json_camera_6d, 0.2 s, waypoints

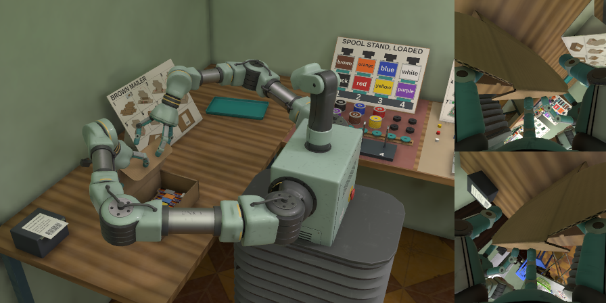R -245 -13 1542, -39 92 10, 92 39 0, 94, tips 0 -55 146, 49 25 146, -47 30 146. L -307 52 1440, 11 39 91, -71 -61 34, 94, tips 0 55 147, 49 -25 146, -47 -31 146. Base. Camera 1817, -1 -84 -54
{"right": {"position": [-0.245, -0.013, 1.542], "rotation": [0.043, -0.093, 0.995, 0.922, 0.388, -0.003], "gripper": 0.094, "thumb": [0.000, -0.055, 0.146], "index": [0.049, 0.025, 0.146], "middle": [-0.047, 0.030, 0.146]}, "left": {"position": [-0.307, 0.052, 1.440], "rotation": [-0.694, 0.688, -0.214, -0.712, -0.611, 0.344], "gripper": 0.094, "thumb": [0.000, 0.055, 0.147], "index": [0.049, -0.025, 0.146], "middle": [-0.047, -0.031, 0.146]}, "base": [0.000, 0.000, 0.000]}

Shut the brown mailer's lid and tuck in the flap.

{"right": {"position": [-0.253, -0.008, 1.552], "rotation": [0.206, -0.085, 0.975, 0.941, 0.291, -0.173], "gripper": 0.094, "thumb": [0.000, -0.055, 0.146], "index": [0.048, 0.027, 0.146], "middle": [-0.044, 0.030, 0.147]}, "left": {"position": [-0.317, 0.061, 1.448], "rotation": [-0.579, 0.751, -0.316, -0.798, -0.443, 0.409], "gripper": 0.094, "thumb": [0.000, 0.055, 0.147], "index": [0.048, -0.027, 0.146], "middle": [-0.044, -0.030, 0.146]}, "base": [0.000, 0.000, -0.001]}
